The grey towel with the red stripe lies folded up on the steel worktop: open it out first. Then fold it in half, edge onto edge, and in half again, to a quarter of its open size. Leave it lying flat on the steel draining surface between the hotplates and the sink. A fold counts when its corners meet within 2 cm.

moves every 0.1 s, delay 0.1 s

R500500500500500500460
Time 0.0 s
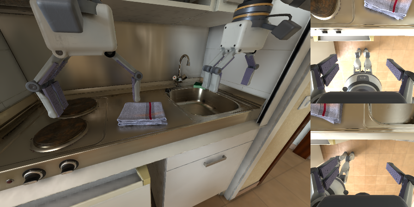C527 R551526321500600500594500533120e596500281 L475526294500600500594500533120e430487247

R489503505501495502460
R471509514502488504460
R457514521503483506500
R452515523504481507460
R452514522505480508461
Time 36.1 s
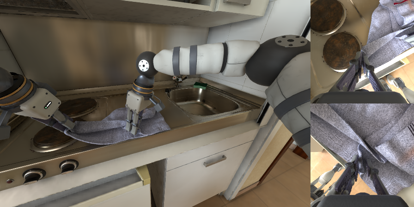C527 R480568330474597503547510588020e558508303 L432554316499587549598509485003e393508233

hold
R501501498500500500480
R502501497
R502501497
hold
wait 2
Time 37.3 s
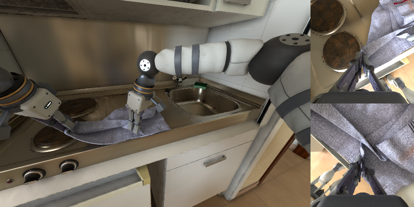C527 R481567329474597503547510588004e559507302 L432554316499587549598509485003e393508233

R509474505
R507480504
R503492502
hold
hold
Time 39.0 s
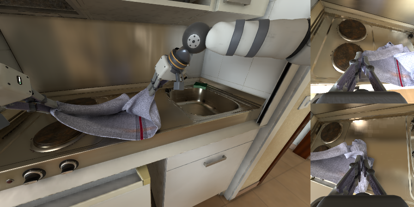C527 R499538355451573548585527546004e583503292 L423536317489565575590474536003e387508222

R519469535509528520500e510506498 L485474506516477487500
R517468535508527522500e506506501 L485472507516478486500
R514469534505524523500e502505502 L485472509517480484500
R512469533501519527500 L484471511518485483500
R509470531498514530500 L483471513519489481500
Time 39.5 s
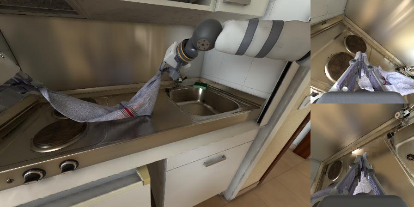C527 R507523371456549575583555512004e588505291 L415523321474548584563442552003e388507221

R508468531498512533500 L483467515520491481500
R506468531498511534500 L482468516520491481500
R505468532497512534500 L482468518521490481500
R504468532497512534500 L482469518521490481500
R503468531497511534500 L482468519521491481500
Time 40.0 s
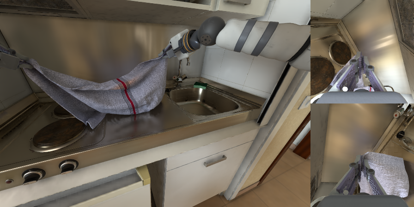C527 R511507386451528583542591495004e587508293 L407507328471527592531412536003e387509221

R504467531498511534500e484507513 L482468518521491481500
R504468531498511533500 L482468519521491481500
R504470530497511532500 L483469517520492482500
R503480520498507521500 L489481511513495488500
R501491509
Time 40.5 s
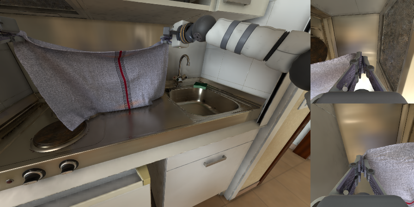C527 R513492401457507590487598487004e579510299 L398492337463507593497400506003e389510227

L500499500
hold
R500500500500501501500
R500500500
hold
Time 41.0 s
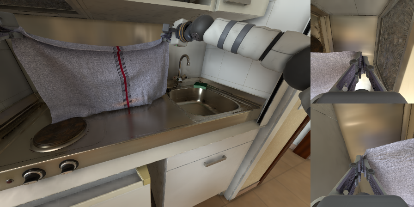C527 R513491402459505591483598487004e577510300 L397491338462505593495400503003e389510228

hold
hold
hold
hold
hold
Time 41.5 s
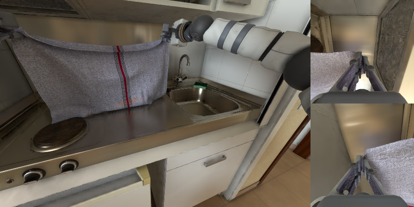C527 R513491402459505591483598487004e577510300 L397491338462505593495400503003e389510228

hold
hold
hold
R500500500
hold
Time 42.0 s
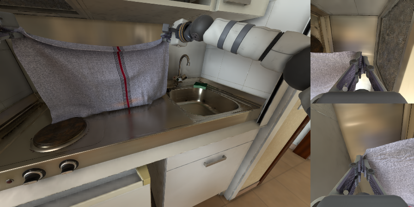C527 R513491402459505591483598487004e577510300 L397491338462505593495400503003e389510228

hold
hold
hold
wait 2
R507517488494502498500 L506517488495498495500
R515534477487503495500 L512533475489497491500
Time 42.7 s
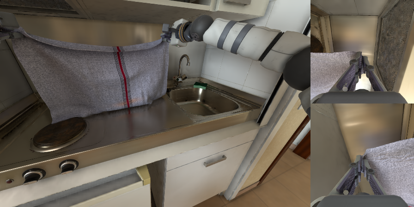C527 R513491402459505591483598487004e577510300 L397491338462505593495400503003e389510228

R521543469483504494500 L516542466485496489500e494503489
R521543467482503493500 L517543466483497488500
R519544466482502491500 L517543466482499490500
R520543465482500488500 L519542465480502492500
R520540464482498488500 L520539463479504493500
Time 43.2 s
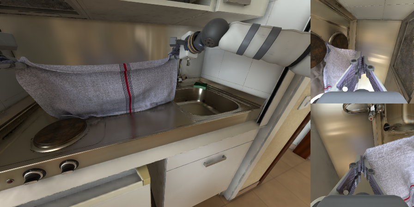C527 R522512387466533588493593463004e590511294 L406512322462534586478406528003e386512223

R521540463481498488500 L521539463478504493500
R521541463481498487500e515506491 L520539463478504493500
R521541463481498487500e513506492 L520539463478505493500
R520540463481497487500e511506493 L520539463478505493500
R520538464481497487500e509505494 L520539463478505494500
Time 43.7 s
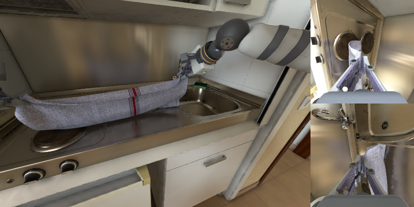C527 R533531369473563573512578438004e599514288 L416531303474565571472424559003e384512217

R519536467482498489500 L519536466480503494500
R517532470482499491500 L517532470482502495500
R516531472483499493500 L515530472484501495500
R515530474483499493500 L515530473484501495500
R515531474483499493500 L515530473484502495500e500505506
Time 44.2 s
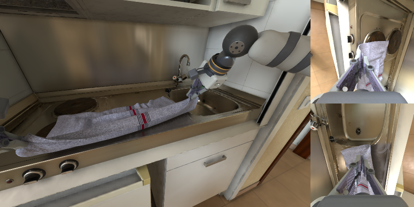C527 R541547353482584552525555420004e604516285 L424547288483585550470447579003e384513216

R515530474482499493500 L515529474484502495500e500506508
R515530473482499493500 L515529474484502495500
R515528475483499493500 L514528475485501495500
R510519483489499495500 L509519483489501497500
hold
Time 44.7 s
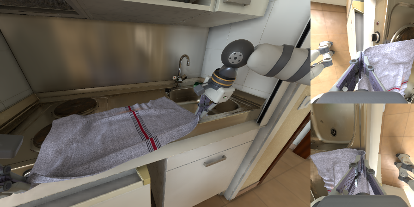C527 R548562341492596527531528409004e605519285 L431562276491596528469471590002e383515219

hold
L500500500
hold
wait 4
R493493521497505500500 L496493515498493498500
R486486542495511501500e463482526 L492486530496487496500
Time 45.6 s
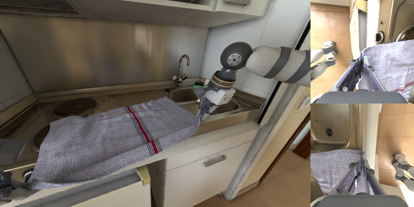C527 R549562340493596525531526409004e605519285 L432562275492596525469474591002e383516219

R481483556494515501500e447480534 L488483541495484494500
R479485556496515502500e444486531 L486485543496484494500
R477488554502513504500e448494527 L482488544499485496500
R473492554508510506500 L477492547501487498500
R471499555513508507500 L472498551502488499500e512503525
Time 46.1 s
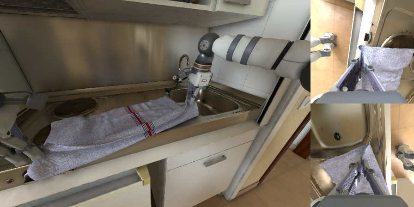C527 R541556361494598517513518402004e582512299 L427556290495599516448484584003e389512230

R469502553516506508500 L470502552502489500500e514504527
R469506551517506509500 L468506551503490501500e514508528
R469506549518506509500 L469506550504490501500
R474512542516504508500 L473510543503492501500
R479513533514503506500 L478510534503494502500
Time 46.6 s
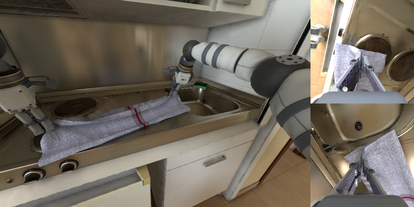C527 R525557389484590540496540409004e564517306 L412556317494598517432484571003e397514245

R484515526512502506500 L483510527503496502500
R486517523510502505500 L485511523503496501500
R489516519509501505500 L488510519502497501500
R491512515507501504526 L490508515501498501527
R496505508 L495503508501499501500
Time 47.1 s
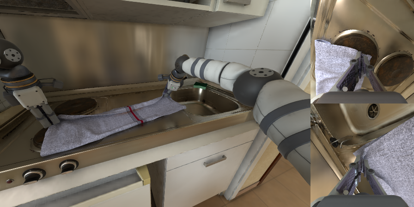C527 R517565402478580556489555417004e559523309 L403561331492598519427481565003e404517253

R499501503 L498500503
R500498500
R500498501 L499498501
R501496507 L494496503
R501493511 L490492504
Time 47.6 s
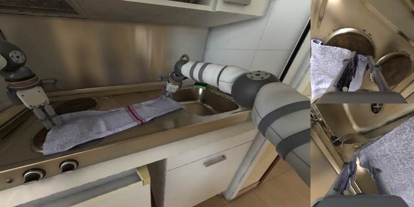C527 R516566404477577559487558420030e559524309 L402562333491598519426480565030e405518255

R503484508 L491484500
R506474500 L497474494
R510460488 L507461486e500483492
R511457479 L514457481e498481489
R509470483 L512469485
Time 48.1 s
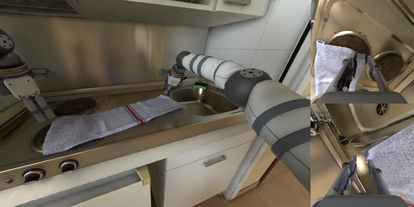C527 R518555405477577559488558420030e555521308 L400552331491598520426480564030e408514255

R504486492
Re504503501
R499501501500500500500
hold
hold
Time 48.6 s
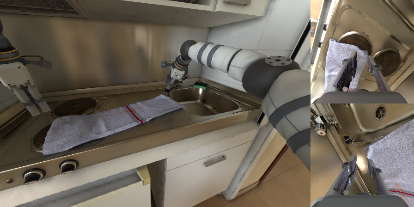C527 R520548401477577559487558420030e562516306 L403544328491598519426480565030e407511253

L500500500
hold
hold
R499500500
hold
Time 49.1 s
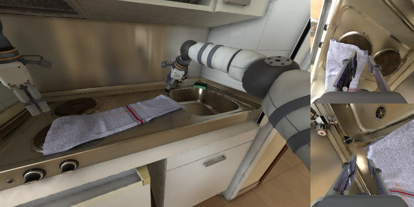C527 R520548401477577560487558420030e561517306 L403544328491598520426480564030e407511253

hold
hold
R502501501505490492490 L498502499501515505500
R503503502509481485500 L495505499501530511500
R505504502512476480500 L494506498502538514500
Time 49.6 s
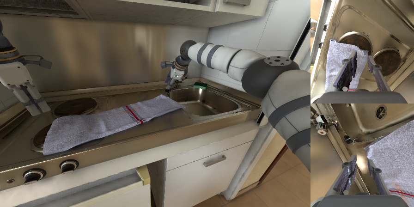C527 R520548401477576560492560421030e562517306 L403544328490597521431479569030e406511252

R504504502512475480500e514505500 L495506498502539514500
R504504502512475480500 L495506498502539514500
R504505502511475480500 L494507499502539514500
R504503502512475480500 L494505500502539514500e483509486
R504504502512475480500 L494505500501539513500
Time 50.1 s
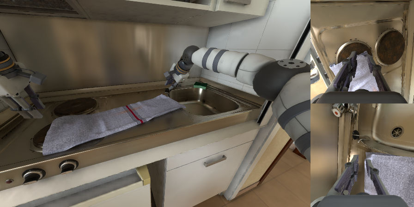C527 R522550402476572565545568442020e568518306 L400547327484593533494466594030e398512244

R504505503512475480500 L494506500501539513500
R504506503511475480500 L494506501501540513500
R503506503511475480500 L494505501502540513500
R503506503512474481500 L494504502502540513500e488511491
R503506504512474481500e507508500 L494504502501539513500e491513493
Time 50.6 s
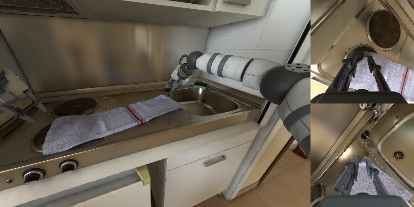C527 R524552403471568568583553483020e573520305 L397550327489589545561470573030e391516237

R503507504512475480500e505512502 L494504503501539514500
R503504505513475480500 L493502504502540514500
R504509504512475480500 L493505503501540513500
R503508505512475480500 L493505503501540513500
R502507504511477481500 L494503503502537512500
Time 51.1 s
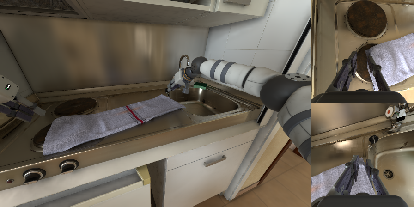C527 R525556405463564567593521531020e576525306 L394552329502587550598488516030e388521235

R501504502508484487500 L496503502501525509500
R499499500499502502500 L499500500500500500500
hold
hold
L499500500500500500500
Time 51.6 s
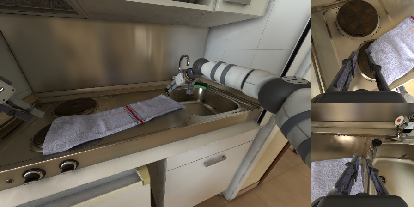C527 R526556406461564566589508545020e575527306 L393552329507587549600495495030e387522236

hold
R499501500500500500525 L500501501500500500524
R493503502498501501500 L505503507496501502500
R487506504497501502500 L511506514491501504500
R483508505496500502500 L516508520488502505500
R483507505496500502500 L517508521488502506500
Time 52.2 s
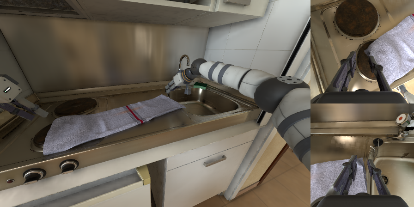C527 R523558407461565565589510544040e573527307 L395553331506589545600497494045e391521241

R483506504497500502500 L516508520488502506500
R483508504497500502500 L516508519489502506500
R488511504498500502500 L513512514491501504500
R492514503498500501500 L509515509495501503500
R496515502 L503516504498500502500
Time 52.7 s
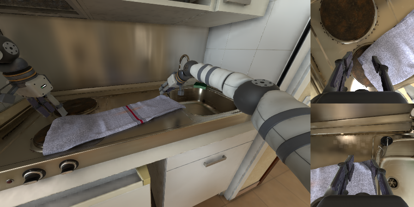C527 R515562409458567561589516543045e562530310 L402558340499596527599503490054e411519260

R498516500 L501516502
R500512500 L500511501
R501505500 L500505500
hold
R500500500500500500460 L500500500500500500460
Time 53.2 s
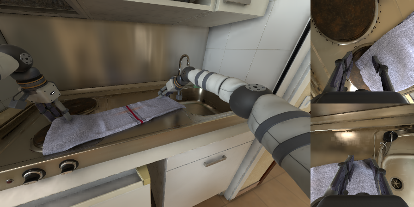C527 R514568409458568561589516543045e561532310 L403564342498597525599505490054e412522262

R500500500500500500460 L500500500500500500460
R500500500500500500460 L500500500500500500460
L500500500500500500460
R500500500500500500465 L500500500500500500490
L500500500500500500493
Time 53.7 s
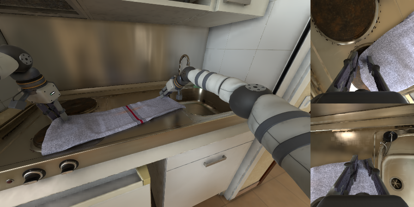C527 R515568409458568561589516543011e561532310 L403564342498597525599505490014e412522262

L499500500500500500493
L500500500500500500493
L500500500
hold
hold
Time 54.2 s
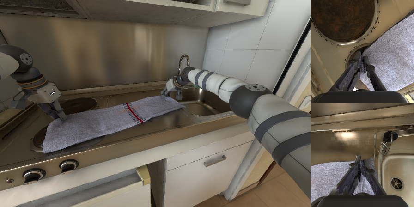C527 R514568409458568560589517543004e561532310 L403564342498597525599505490006e412522262

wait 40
R501500501499500502500 L499500499500500501500
R502500501498500504500 L499499499500500502500
R502500501498500505500 L499499499500500503500
R503500501497501506500 L500499500500500503500
L499499500500500503490
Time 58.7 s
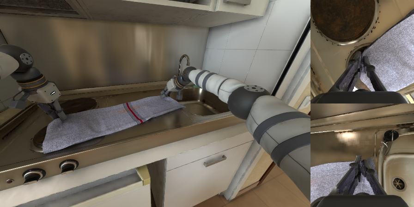C527 R514568409455567559588521543004e560533311 L403564342496597525599506490006e411521261

R501499500 L500499499
R498492496500500500500 L504493499
R495486493 L509486498
R496487493 L509487499
L505494499
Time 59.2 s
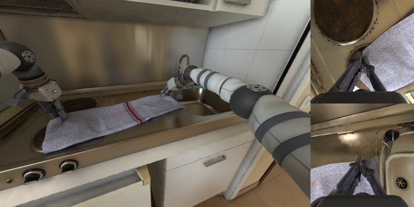C527 R514565408453566558587525542004e562532310 L405561341494597525599509490004e412519261

hold
R499500500
hold
hold
hold
